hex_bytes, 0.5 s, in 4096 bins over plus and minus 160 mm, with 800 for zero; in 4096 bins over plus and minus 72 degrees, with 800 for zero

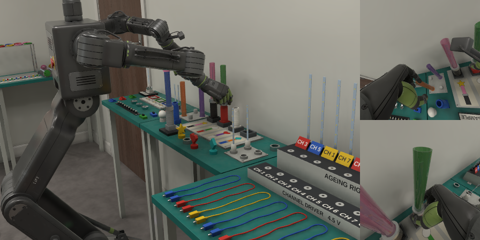R 158 488 1735, 24 84 48, 89 0 -45, 20, tips 15 22 124, 14 71 125, 6 43 66, -10 40 59, -22 40 54. L -22 367 1842, 0 100 0, -61 0 -79, 20, tips 15 -22 124, 15 -72 125, 7 -44 74, -10 -40 66, -21 -39 60. Base. Camera 1352, -2 31 95, 100 6 0

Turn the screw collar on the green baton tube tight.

7F481B7FDA957FF412C167FD7F18007FF8118018007FF82A80180181C7F580481E81280A7FC800800800C9A800800800800800800800800800800800800800800800800800800
